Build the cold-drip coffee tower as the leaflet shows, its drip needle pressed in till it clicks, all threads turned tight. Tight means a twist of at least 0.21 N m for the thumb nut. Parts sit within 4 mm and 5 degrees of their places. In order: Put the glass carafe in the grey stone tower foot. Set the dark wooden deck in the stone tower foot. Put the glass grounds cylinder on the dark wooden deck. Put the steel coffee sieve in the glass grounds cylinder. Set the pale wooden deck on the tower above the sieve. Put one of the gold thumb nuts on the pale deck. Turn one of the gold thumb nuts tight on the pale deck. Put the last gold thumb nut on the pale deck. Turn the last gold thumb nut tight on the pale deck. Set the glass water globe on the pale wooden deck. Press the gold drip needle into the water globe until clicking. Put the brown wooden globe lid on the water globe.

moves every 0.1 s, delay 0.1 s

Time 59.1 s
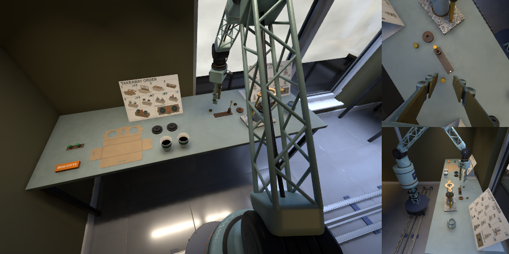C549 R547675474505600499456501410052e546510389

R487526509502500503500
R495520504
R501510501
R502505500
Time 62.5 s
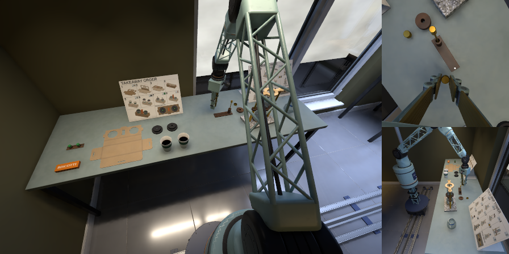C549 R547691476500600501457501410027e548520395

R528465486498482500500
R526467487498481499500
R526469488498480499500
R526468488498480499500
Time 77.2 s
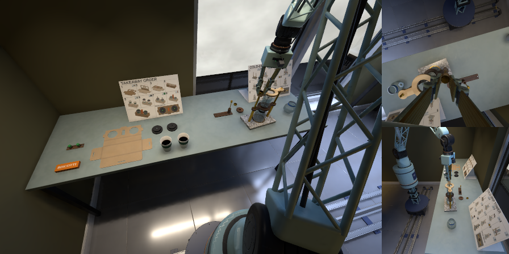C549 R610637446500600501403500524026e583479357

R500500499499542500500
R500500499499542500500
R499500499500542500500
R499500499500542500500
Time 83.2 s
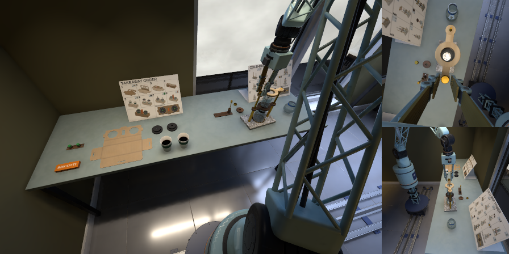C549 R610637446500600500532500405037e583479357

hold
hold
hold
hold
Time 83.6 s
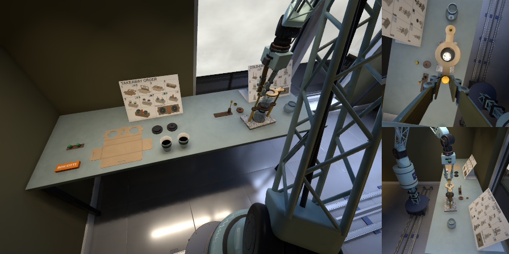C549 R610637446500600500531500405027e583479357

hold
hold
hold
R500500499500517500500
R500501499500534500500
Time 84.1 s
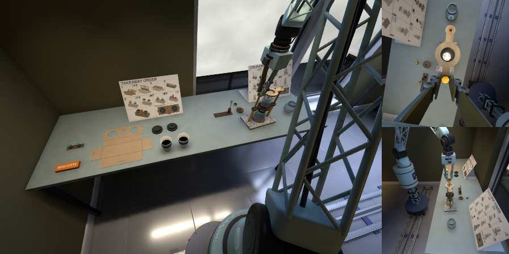C549 R610637446500600500531500405026e583479357

R500501499500541500500
R500501499500541500500
R500501499500542500500
R500501499500543500500
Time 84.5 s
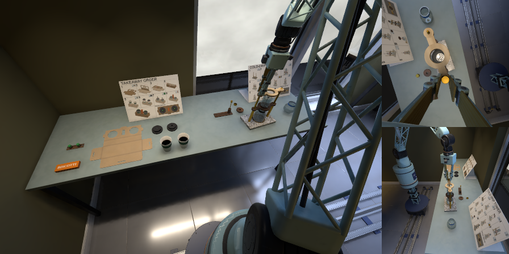C549 R610637446500600500479500402026e583479357

R500500499500542500500
R500500499500542500500
R500500499500542500500
R500500499500542500500
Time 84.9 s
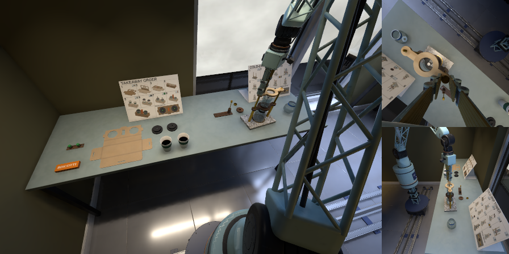C549 R610637446500600500427500432026e583479357

R500500499500542500500
R500501499500542500500
R500501499500543500500
R500501499500543500500
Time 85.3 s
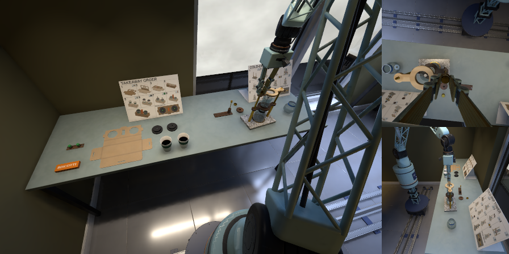C549 R610637446500600500401500486026e583479357

R500501499500542500500
R500501499500542500500
R500501499500542500500
R500501499500542500500
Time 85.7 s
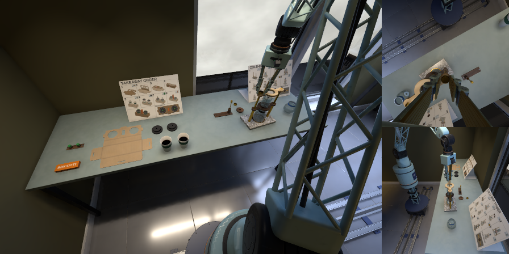C549 R611637446500600500411500545026e583479357

R500501499500542500500
R500501499500542500500
R500500499500542500500
R500500499500542500500
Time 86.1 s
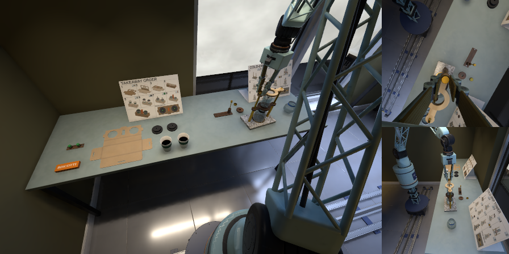C549 R611637446500600500453500588026e583479357

R499500499500542500500
R499501499500542500500
R500501499500542500500
R500501499500542500500
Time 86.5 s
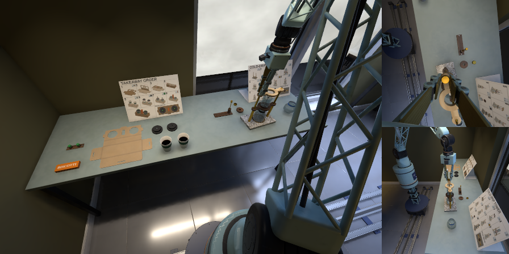C549 R610637446500600500511500599026e583479357

R500501499500542500500
R499501499500542500500
R500501499500542500500
R500500499500542500500
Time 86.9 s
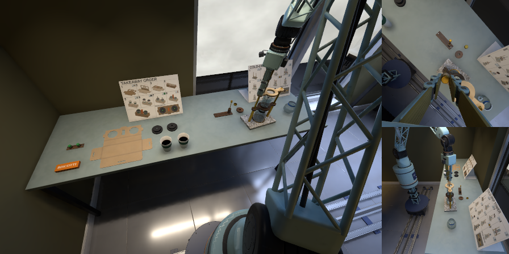C549 R611637446500600500566500575026e583479357

R500500499500542500500
R500500500500542500500
R500500500500543500500
R500500500500537500510
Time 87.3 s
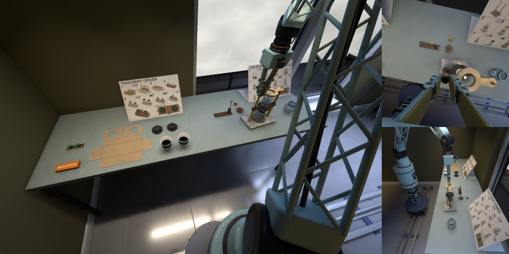C549 R611637446500600500597500524026e583479357

R500500500500521500500
R500500500500507500500
hold
R500500500500494500500
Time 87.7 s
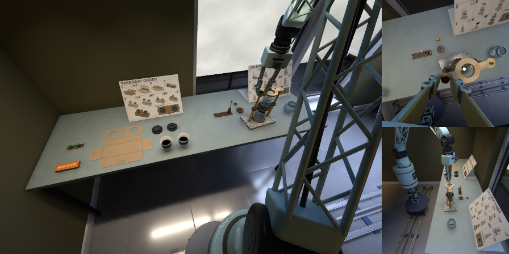C549 R611637446500600500599500489036e583479357

R500500500500479500500
R500500500500466500500
R500500500500459500500
R500500500500458500500
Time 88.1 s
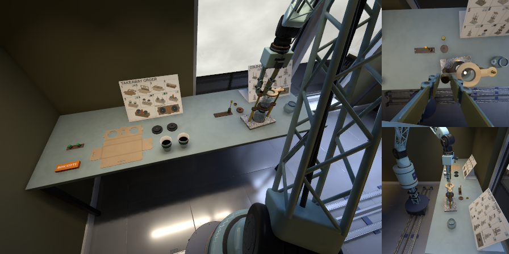C549 R611637446500600500599500515036e583479357

R500500500500458500500
R500500500500459500500
R500500500500459500500
R500500500500459500500
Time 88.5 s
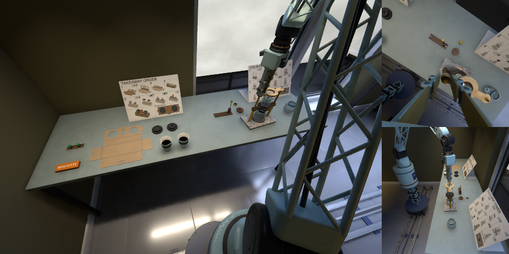C549 R611637446500600500572500569036e583479357

R500500500500458500500
R500500500500458500500
R500500500500459500500
R500501500500459500500
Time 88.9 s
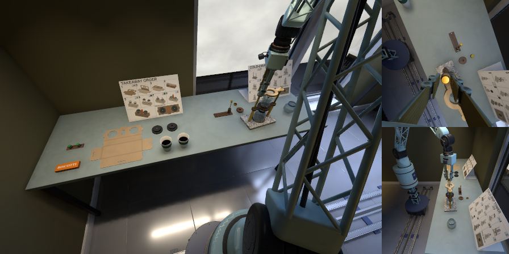C549 R611637446500600500519500598036e583479357

R500500500500459500500
R500500500500459500500
R500500500500459500500
R500500500500458500500
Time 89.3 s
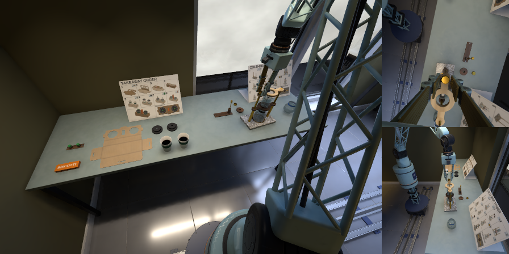C549 R610637446500600500460500592036e583479357

R500500500500458500500
R500500499500459500500
R500500500500459500500
R500500500500459500500
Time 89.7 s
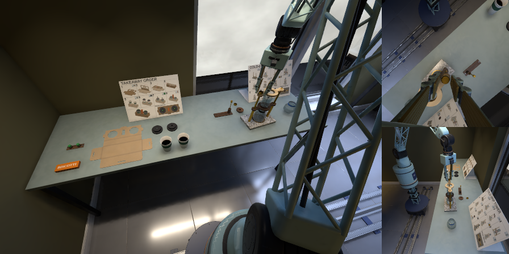C549 R610637446500600500415500552036e583479357

R500500500500459500500
R500500500500459500500
R500500500500458500500
R500500500500459500500
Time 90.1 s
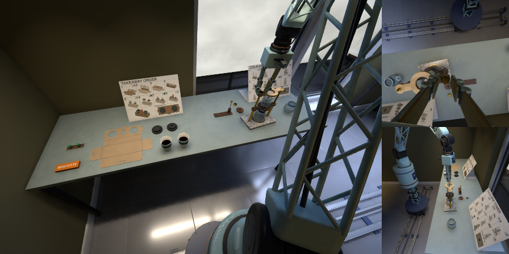C549 R610637446500600500400500494036e583479357

R500500500500459499500
R500500500500459499500
R500500500500458500500
R500500500500458500500
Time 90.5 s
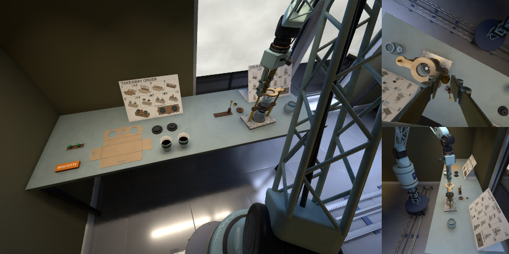C549 R610637446500600500422500438036e583479357

R500500500500459500500
R500500500500459500500
R500500500500459500500
R500500500500459500500
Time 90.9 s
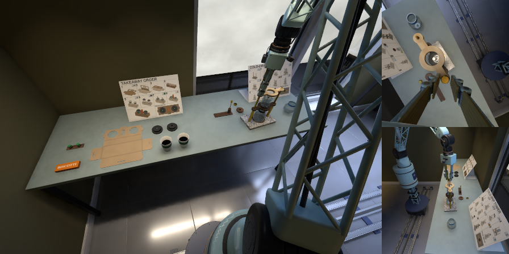C549 R610637446500600500471500404036e583479357

R500500500500459500500
R500500500500466500500
R500500500500482500500
hold
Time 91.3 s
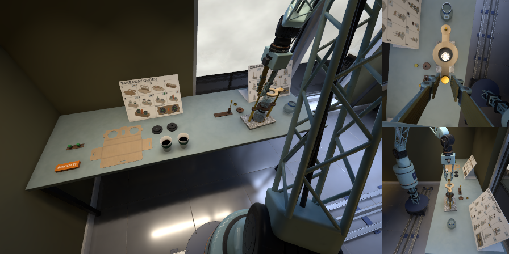C549 R610637446500600500528500404036e583479357

hold
R500501500500501500464
hold
R500500500500500500500
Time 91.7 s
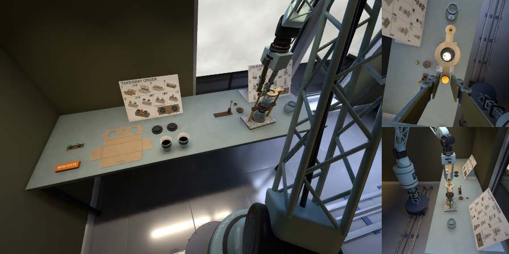C549 R610637446500600500532500405036e583479357

hold
hold
hold
hold
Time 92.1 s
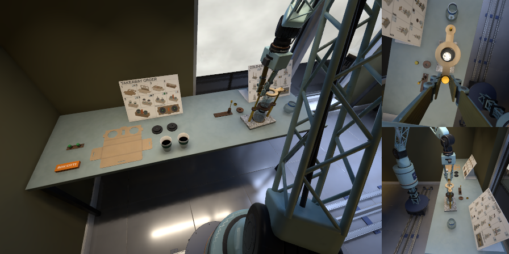C549 R610637446500600500532500405026e583479357

hold
R500499499500517500500
R500499499500534500500
R500499499500541500500
R500499499500542500500
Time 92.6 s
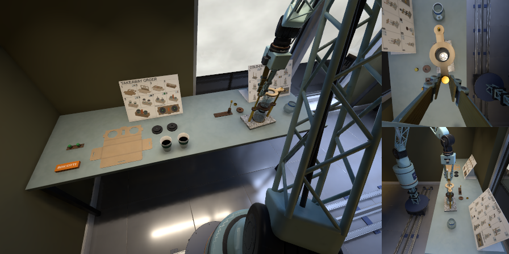C549 R610637446500600500501500400026e583479357

R500499499500542500500
R500499499500542500500
R500499499500542500500
R500499499500542500500
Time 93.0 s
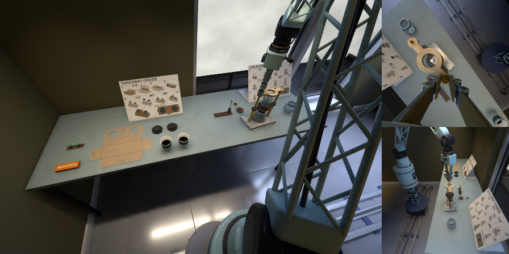C549 R610637446500600500444500417026e583479357

R500499499500542500500
R500499499500542500500
R500499499500542500500
R500499499500542500500
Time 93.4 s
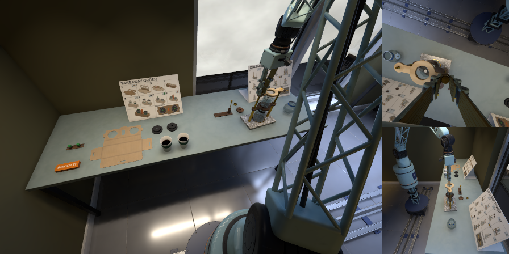C549 R610637446500600500407500464026e583479358

R500499499500542500500
R500499499500542500500
R500499499500542500500
R500499499500542500500
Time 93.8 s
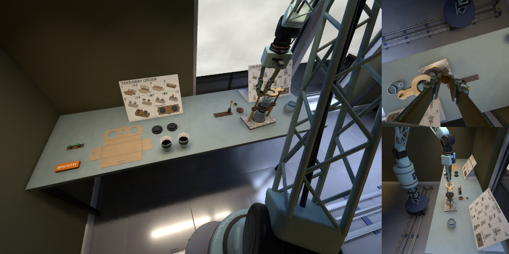C549 R610637446500600500403500523026e583479358

R500499499500543500500
R500499499500543500500
R500499499500542500500
R500499499500541500500
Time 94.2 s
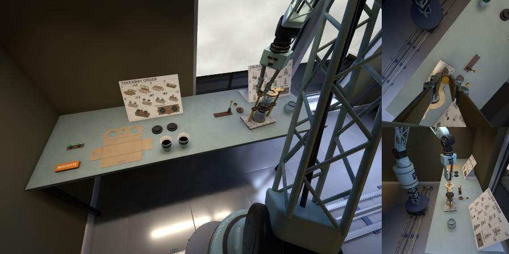C549 R611637446500600500434500575026e583479358

R500499499500542500500
R499499499500542500500
R499499499500542500500
R499499499500542500500
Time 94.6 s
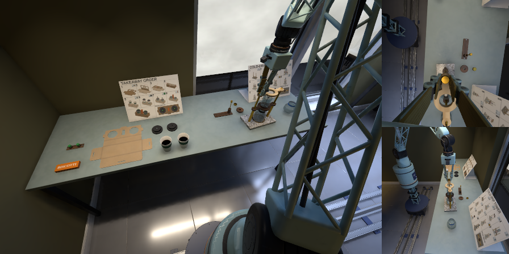C549 R611637446500600500489500599026e583479358

R500499499500542500500
R500499499500542500500
R500499499500542500500
R499499499500542500500
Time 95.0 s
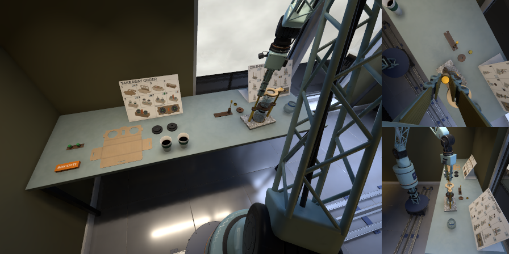C549 R611637446500600500548500588026e583479358

R499499499500542500500
R499499500500542500500
R500499500500542500500
R500499500500542500500
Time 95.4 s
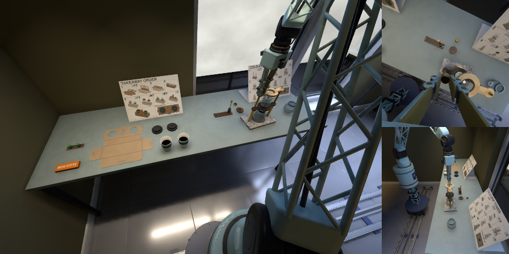C549 R610637446500600500589500545026e583479358

R500499500500542500500
R500499500500537500510
R500499500500521500500
hold
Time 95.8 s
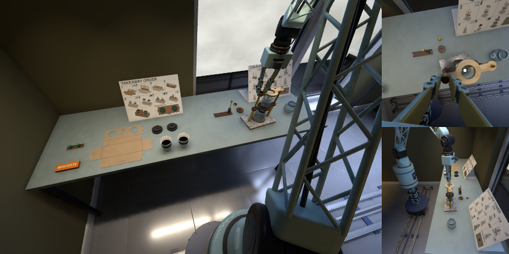C549 R611637446500600500600500491028e583479358

hold
R500500500500495500500
R500501500500480500500
R500501499500465500500
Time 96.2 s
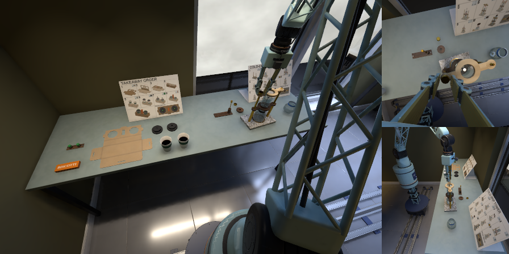C549 R611637446500600500600500494036e583479357

R500500500500459500500
R500500500500458500500
R500500500500458500500
R500500500500459500500
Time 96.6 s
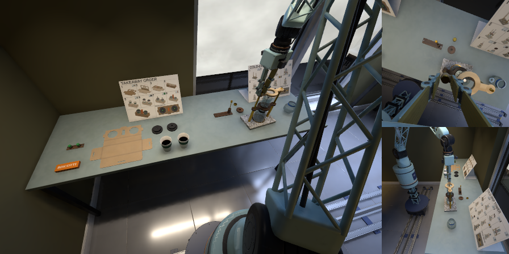C549 R611637446500600500586500552036e583479358

R500500500500459500500
R500500500500459500500
R500500500500459500500
R500500500500459500500
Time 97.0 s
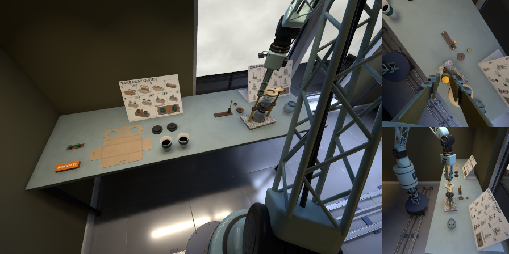C549 R611637446500600500541500591036e583479358

R500500500500458500500
R500500500500458500500
R500500500500459500500
R500500500500459500500
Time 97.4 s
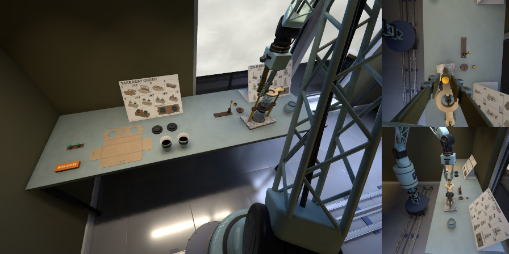C549 R611637446500600500481500598036e583479358

R500500500500459500500
R500500500500459500500
R500500500500459500500
R500500500500459500500
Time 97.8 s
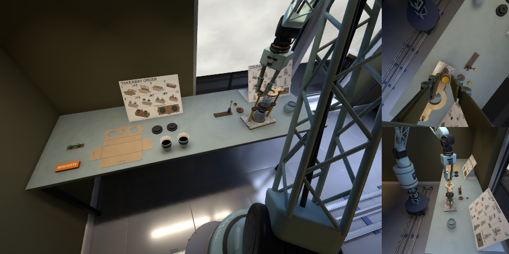C549 R610637446500600500429500570036e583479358

R500500500500459500500
R500500500500458500500
R500500500500458500500
R500500500500459500500
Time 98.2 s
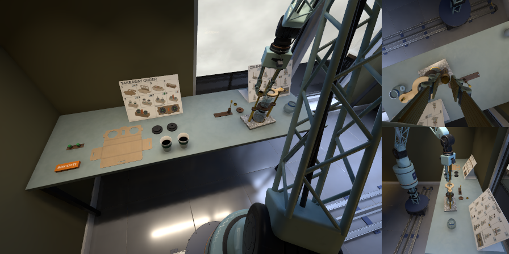C549 R610637446500600500401500516036e583479358

R500500500500459500500
R500500500500459500500
R500500500500459500500
R500500500500459500500
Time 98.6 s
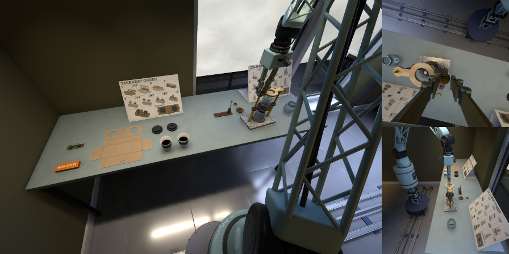C549 R610637446500600500410500457036e583479358

R500500500500458500500
R500500500500458500500
R500500500500459500500
R500500500500459500500
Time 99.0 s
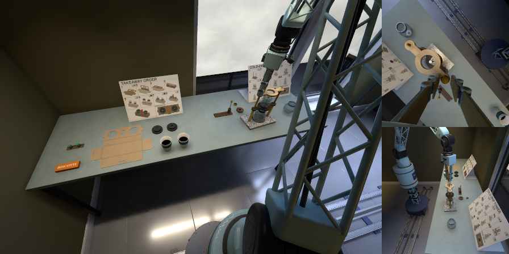C549 R611637446500600500450500413036e583479358

R500500500500459500500
R500500500500459500500
R500500500500459500500
R500500500500466500500
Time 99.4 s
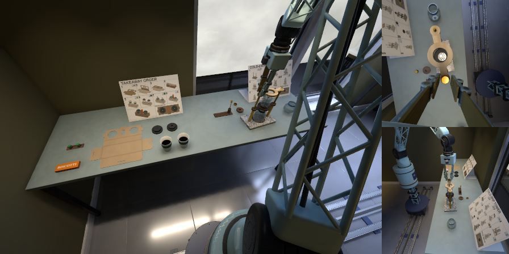C549 R611637446500600500509500400036e583480358

R500500499500482500500
hold
R500500500
R500500500500501500463
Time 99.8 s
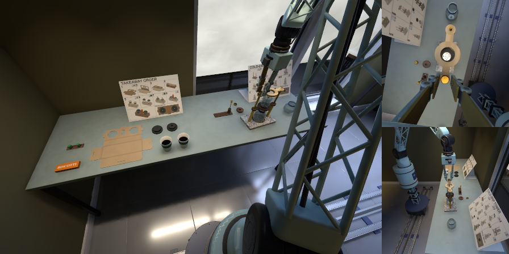C549 R610637446500600500532500405036e583479358

hold
R500500500
hold
R500500499500500500500
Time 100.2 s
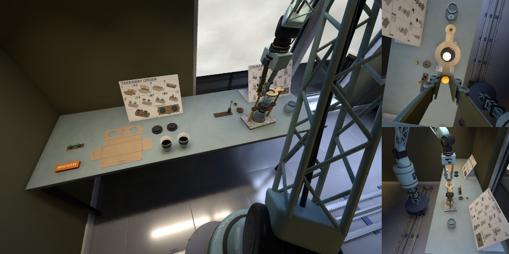C549 R610637446500600500531500405027e583479358

hold
hold
hold
R500500499500517500500
R500500499500534500500
